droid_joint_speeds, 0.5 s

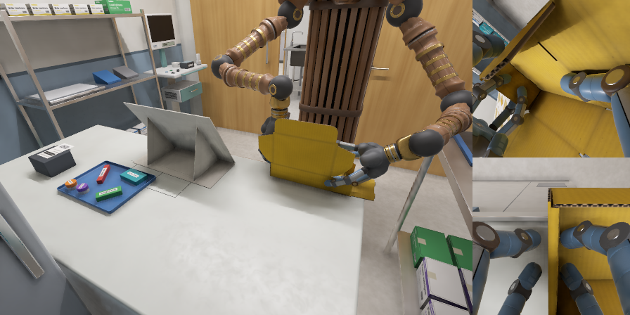R joints 37 64 -94 100 64 -91 18, 645 -98 47, 0 0 -100, 71 71 0, 39, tips 0 -30 179, 29 -2 179, -1 29 178, -30 0 178. L joints 64 44 -88 91 95 -70 -72, 650 119 42, 2 -82 -57, -2 57 -82, 105, tips 0 28 179, 81 2 181, 0 -97 179, -81 -7 179. Torso joints 373. Base. Camera 1442 141 549, -76 -40 -52, -45 89 -4

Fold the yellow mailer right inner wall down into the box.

[-0.01, 0.01, 0.02, 0.00, 0.01, -0.01, 0.00, 0.82, 0.000, 0.007, 0.001, -0.003, 0.004, 0.000, 0.002, -0.005, 0.000, 0.006, 0.000, 0.000, 0.00, 0.00, 0.00, 0.00, 0.00, 0.00, 0.00, 0.40, 0.000, 0.006, 0.000, 0.000, 0.000, 0.000, 0.000, 0.000, 0.000, 0.001, 0.005, 0.001, 0.000, 0.000, 0.000, -0.002]
